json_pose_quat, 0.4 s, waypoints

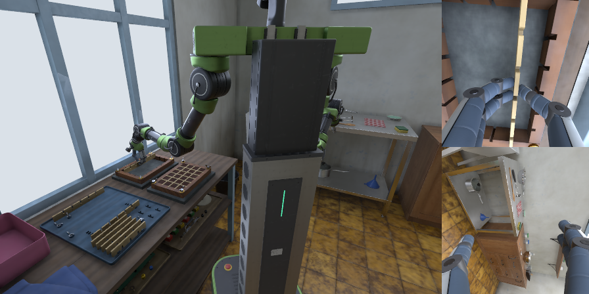R 432 -609 306, 65 -71 -28, 19 -21 96, 126, tips 0 -75 146, 12 74 147, -12 74 147. L 540 632 64, -2 -3 -100, 61 79 -4, 1, tips 0 10 145, 12 -9 146, -12 -8 146. Base. Camera -791 317 721, 91 -14 -40, -15 -99 -1
{"right": {"position": [0.432, -0.609, 0.306], "rotation": [0.561, 0.746, 0.287, 0.217], "gripper": 0.126, "thumb": [0.000, -0.075, 0.146], "index": [0.012, 0.074, 0.147], "middle": [-0.012, 0.074, 0.147]}, "left": {"position": [0.540, 0.632, 0.064], "rotation": [0.007, -0.321, -0.947, 0.016], "gripper": 0.001, "thumb": [0.000, 0.010, 0.145], "index": [0.012, -0.009, 0.146], "middle": [-0.012, -0.008, 0.146]}, "base": [0.000, 0.000, 0.000]}

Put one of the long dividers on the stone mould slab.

{"right": {"position": [0.433, -0.609, 0.306]}, "left": {"position": [0.539, 0.631, 0.047], "rotation": [0.003, -0.321, -0.947, 0.008], "gripper": 0.000, "thumb": [0.000, 0.006, 0.143], "index": [0.012, -0.004, 0.144], "middle": [-0.012, -0.004, 0.144]}}
